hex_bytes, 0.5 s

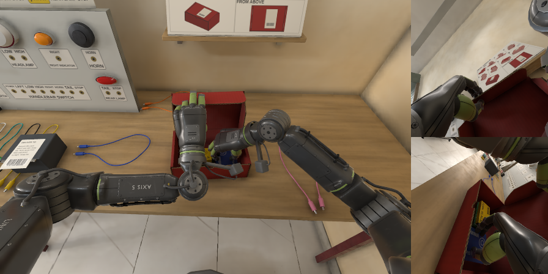R 63 516 386, 1 97 22, -98 -3 18, 32, tips 15 24 124, 24 70 125, 6 70 125, -10 41 66, -21 39 59. L -22 329 426, -4 19 98, 1 98 -19, 1, tips 16 -47 119, 24 -64 124, 6 -63 126, -10 -40 61, -22 -40 54. Base. Camera 548, 0 74 68, 100 0 0

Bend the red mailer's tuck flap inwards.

8008008008008008009AA8008008008008008008008008008008008008008008007F38EF7E34F07DB80CA9F7EF91083480472D8138077738068007F48217FD800826800800800
